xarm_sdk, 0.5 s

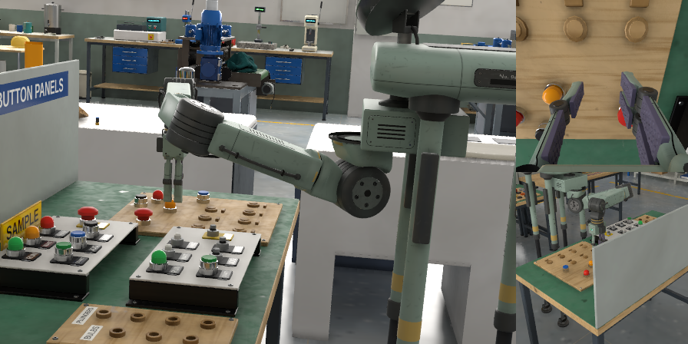R 660 -237 73, -1 0 -100, -1 100 0, 46. Base. Camera 253 1642 532, 11 -97 -20, -99 -12 6
arm.set_servo_cartesian([659.8, -237.3, 73.1, 179.9, -0.5, -179.7])
arm.set_gripper_position(327)
base.move(0.0, 0.0, 0.0)

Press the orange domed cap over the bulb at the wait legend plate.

arm.set_servo_cartesian([690.9, -319.1, 60.0, 180.2, 0.0, -179.7])
